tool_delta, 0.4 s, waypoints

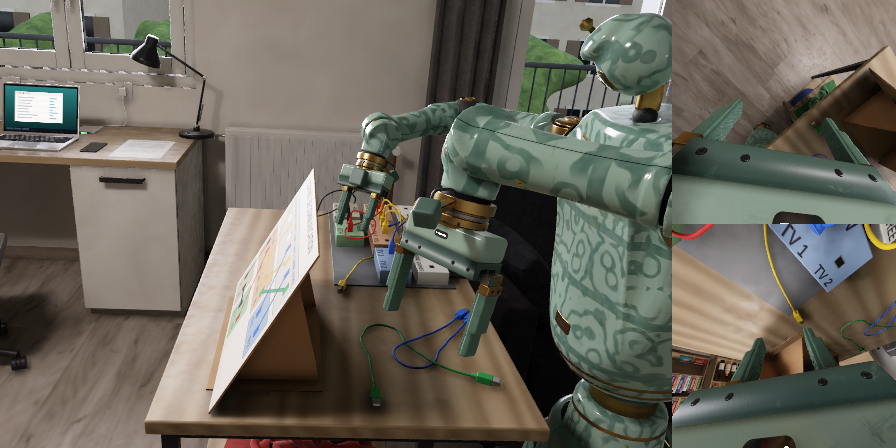R 62 458 1205, -25 89 -38, 83 0 -55, 54. L 128 345 596, -19 97 -16, -62 1 79, 110. Base. Camera 582, 2 36 93, 100 -6 0

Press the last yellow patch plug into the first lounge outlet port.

R463526561480461475500 L500500500 B500500500
